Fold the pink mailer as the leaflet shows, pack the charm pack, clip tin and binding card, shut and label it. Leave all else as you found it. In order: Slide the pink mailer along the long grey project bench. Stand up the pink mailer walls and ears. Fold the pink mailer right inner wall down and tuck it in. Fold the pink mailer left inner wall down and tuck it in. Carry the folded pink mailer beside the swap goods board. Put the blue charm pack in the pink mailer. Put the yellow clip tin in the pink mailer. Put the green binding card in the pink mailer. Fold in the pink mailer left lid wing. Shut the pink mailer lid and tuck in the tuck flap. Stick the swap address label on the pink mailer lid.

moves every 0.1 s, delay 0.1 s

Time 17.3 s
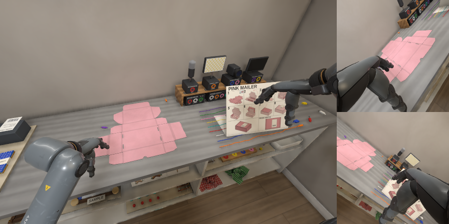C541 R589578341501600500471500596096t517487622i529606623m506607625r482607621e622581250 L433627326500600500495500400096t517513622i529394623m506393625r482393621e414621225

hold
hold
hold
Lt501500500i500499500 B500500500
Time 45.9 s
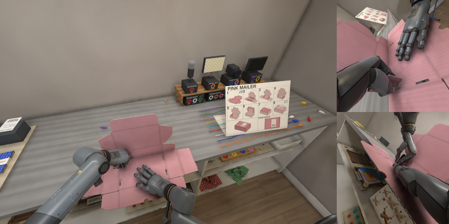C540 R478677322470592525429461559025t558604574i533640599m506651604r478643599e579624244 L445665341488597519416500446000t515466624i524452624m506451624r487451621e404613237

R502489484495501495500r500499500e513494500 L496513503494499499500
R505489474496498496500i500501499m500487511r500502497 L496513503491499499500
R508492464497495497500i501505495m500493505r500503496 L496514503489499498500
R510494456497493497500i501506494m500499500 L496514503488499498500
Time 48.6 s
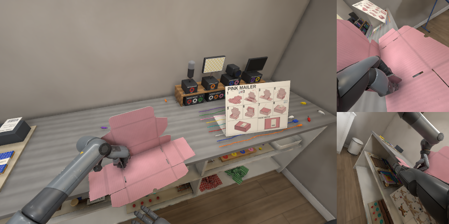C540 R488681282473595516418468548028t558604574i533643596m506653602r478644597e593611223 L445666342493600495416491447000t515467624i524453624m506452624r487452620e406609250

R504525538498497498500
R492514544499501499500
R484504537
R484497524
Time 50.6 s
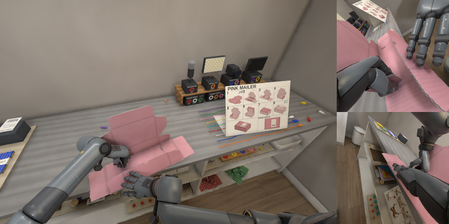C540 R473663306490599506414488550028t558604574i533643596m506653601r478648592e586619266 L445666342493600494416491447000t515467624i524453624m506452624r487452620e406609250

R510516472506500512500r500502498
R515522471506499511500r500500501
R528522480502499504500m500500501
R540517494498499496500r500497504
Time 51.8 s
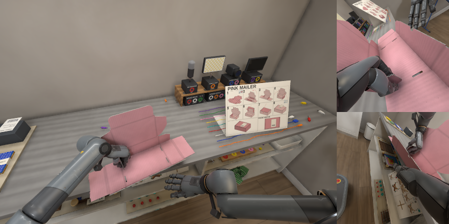C540 R525667311503600499407503536028t558604574i533643596m506653602r478644597e619575274 L445666342493600494416491447000t515467624i524453624m506452624r487452620e406609250

R541493530499490497500
R530494523499493498500
R515497512
R504500505499499499500
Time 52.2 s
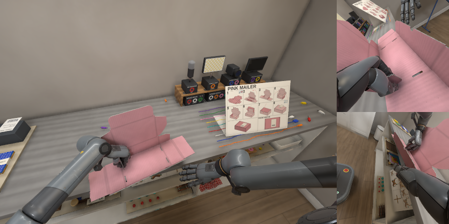C540 R539664320506600499403506525028t558604574i533643596m506653602r478644597e619558281 L445666342493600494416491447000t515467624i524453624m506452624r487452620e406609250

hold
hold
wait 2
Rt503498501i500498502
Rt519481511i499491510m500494506r500498503
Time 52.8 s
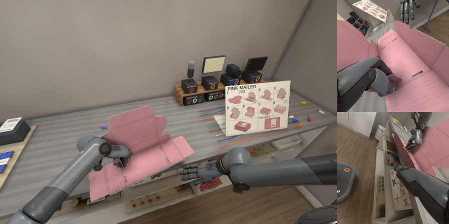C540 R539665320507600498403507524028t558603574i533642597m506653602r478644597e619558281 L445666343493600494416491447000t515467624i524453624m506452624r487452620e406609250

Rt521453530i498482517m500480516r501489511
Rt501425544i497474521m500465520r502482516
Rt458410540i497474517m500464515r503468520
Rt444426522i498480511m500477508r503476513
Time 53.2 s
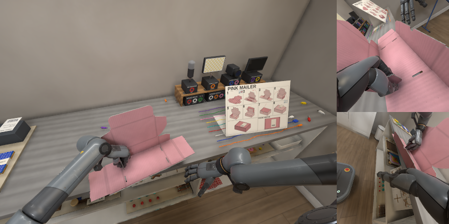C540 R539665320507600498403507524069t566533618i530617619m506620622r480625613e619558281 L445666343493600494416491447000t515467624i524453624m506452624r487452620e406609250

Rt456458506m500487503r502482508
Rt479479497m500495501
Rt489492498m500497500
R498499506500498500500i500499501m500498500r500498500
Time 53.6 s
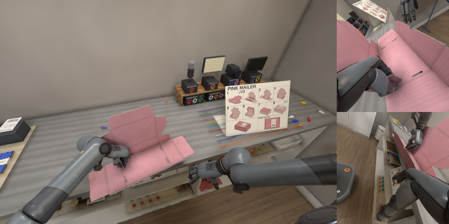C540 R539665320507600498403507524096t521489623i529606623m506607625r482607621e619558281 L445666343493600494416491447000t515467624i524453624m506452624r487452620e406609250

R496495512500494499500
R493491521500490499500
R490487529500486499500
R487485533500485499500
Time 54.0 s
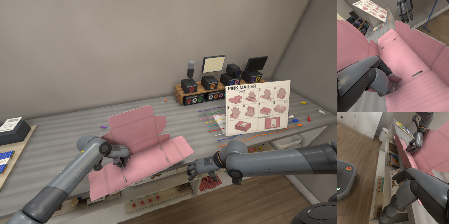C540 R537661327508600500401508510096t518487622i529604624m506606625r482606621e616557287 L445666343493600494416491447000t515467624i524453624m506452624r487452620e406609250

R485486533499487499500
R485488533499490499500
R484489532499491500500e486509520
R482490531500491500500e484509521
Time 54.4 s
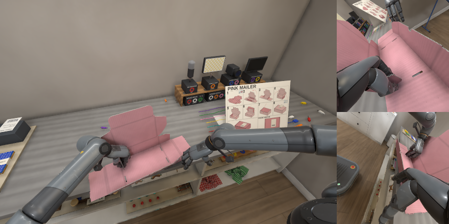C540 R531655340509600501401509493096t517487622i529604624m506606625r482605621e610560296 L445666343493600494416491447000t515467624i524453624m506452624r487452620e406609250

R480491529500491500500
R477492528500491500500
R474494526499492500500
R472495521499494500500
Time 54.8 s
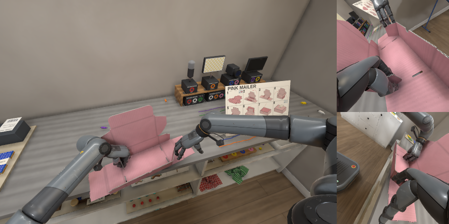C540 R522651351509600502403509479096t517487622i529604624m506605625r482606621e602566304 L445666343493600494416491447000t515467624i524453624m506452624r487452620e406609250

R471496513500496500500
R476498506500498500500m500502499
R485501501
R502500501500501502500
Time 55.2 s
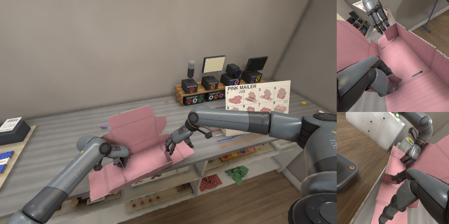C540 R513649353509600502403509475096t517487622i529602625m506606624r482606621e596569309 L445666342493600494416491447000t515467624i524453624m506452624r487452620e406609250

R521497503500504504500i500504498
R533495507499508503500m500499500e520484485
R535495511499513501500i500502499e518482486
R529496516500516499500e513487489
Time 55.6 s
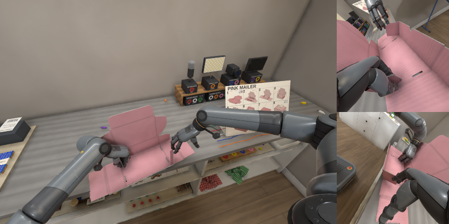C540 R524647355505600501401505486096t517487622i529602625m506606624r482606621e603564304 L445666343493600494416491447000t515467624i524453624m506452624r487452620e406609250

R520499518499518498500
R510502520499518497500
R501506522499518496500
R495507523499518495500
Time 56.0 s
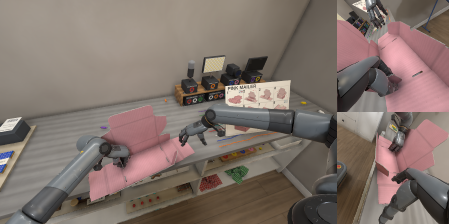C540 R530647363509600498401509513096t517487622i529601625m506606624r482606621e605562303 L445666343493600494416491447000t515467624i524453624m506452624r487452620e406609250

R493507523498518495500
R493507524498518495500
R492508524499518495500
R488510524498518495500
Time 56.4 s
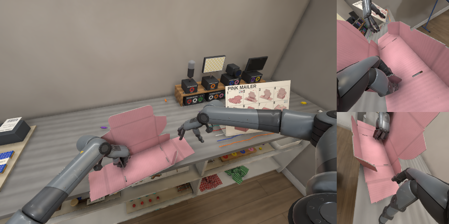C540 R527650372515599493409517539096t517487622i529601625m506606624r482606621e599565307 L445666342493600494416491447000t515467624i524453624m506452624r487452620e406609250

R482511525498518495500
R481512523498516496500
R484510518498512497500
R490507512498508498500
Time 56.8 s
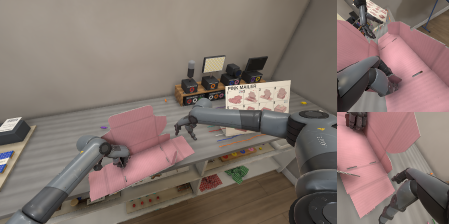C540 R521653380519597486422523558096t517487622i529601625m506606624r482606621e590570313 L445666342493600494416491447000t515467624i524453624m506452624r487452620e406609250

hold
R498502503
hold
hold
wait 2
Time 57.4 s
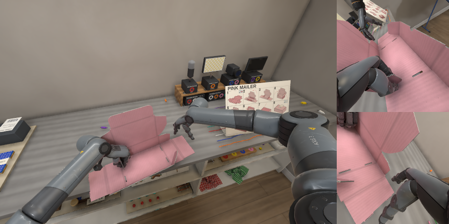C540 R520654382519597485424524560096t517487622i529601625m506606624r482606621e588571314 L445666343493600494416491447000t515467624i524453624m506452624r487452620e406609250

R499503502
hold
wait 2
R498505501 L498515497
R497510500 L498514497
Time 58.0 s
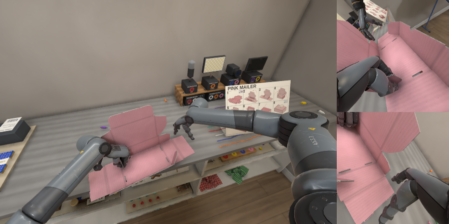C540 R520654382519597485424524560096t517487622i529601625m506606624r482606621e588572314 L445666343493600494416491447000t515467624i524453624m506452624r487452620e406609250

R496515499 L498512497
R495518497 L498510497
R497516494 L498508497
R501511491500501499500 L499507497497501499500
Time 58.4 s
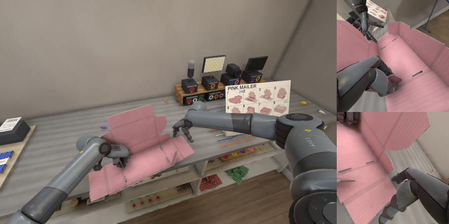C540 R518660380519597485424524560096t517487622i529601625m506606624r482606621e587575313 L445665342493600494416491447000t515467624i524453624m506452624r487451621e406609249

R504505488500503499500 L499507496498502499500
R506504484500504500500i500504499 L500506496498504499500
R508504483499504500500i500504499e513496492 L501506495498505499500
R508504482499505499500i500504499m500499501e512494493 L501506495498505499500
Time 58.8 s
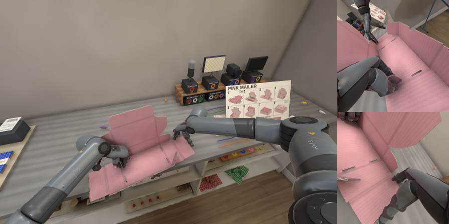C540 R520661374517597485427523564096t517487622i529604624m506607624r482606621e593574310 L445666341493600494414490451000t515467624i523453624m506452624r487451621e406608250

R507504482498505499500i500502499 L501506495498505500500
R507504481498505499500 L501506494498505500500
R507504481498505499500m500497501 L501506495498505499500
R507504481498505499500m500496501 L501506495498505499500
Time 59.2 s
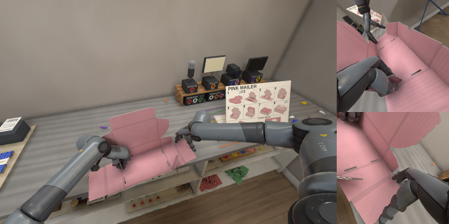C540 R523661368516597484432523569096t517487622i529607623m506609624r482606621e598572306 L445666340492600494410490457000t515467624i523453624m506452624r487451621e405608250

R506504484498504499500i500499501m500495502 L501507495498505500500
R505504488498503499500i500498501 L501508496498504500500
R503503493m500494502 L501510497
R502501498m500494501 L501512498
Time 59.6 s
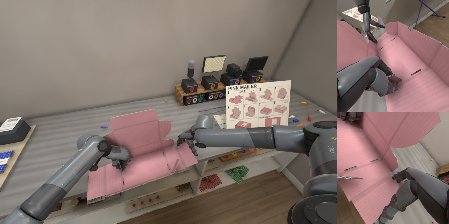C540 R524661362515597483435522573096t517487622i529606624m506608625r482606621e601572304 L445666339491599494408490462000t515467624i523453624m506452624r487451621e405607251

R500494503
R499487507499498500500 L500513498
R499486510502494502500
R501489512504490504500m500502499
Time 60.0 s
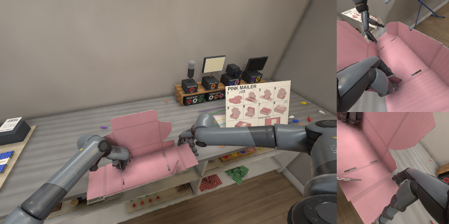C540 R525658363515597483434523571096t517488622i529605624m506603626r482606621e601569305 L445666339491599495408490462000t515467624i523453624m506452624r487451621e405608251

R502495513504486506500m500503499
R503498513504485506500m500503499
R503500512505485506500
R503500513505485506500
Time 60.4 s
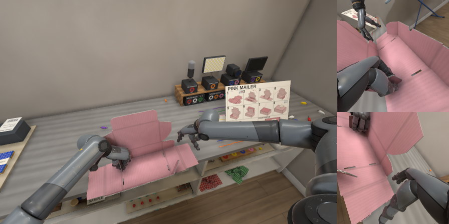C540 R525655368510599492419513557096t517488622i529605624m506605625r482606621e602567305 L445666339491599494408490462000t515467624i523453624m506452623r487451621e405607251

R502500511504488505500
R501500508503491504500
R501501505502495502500
hold
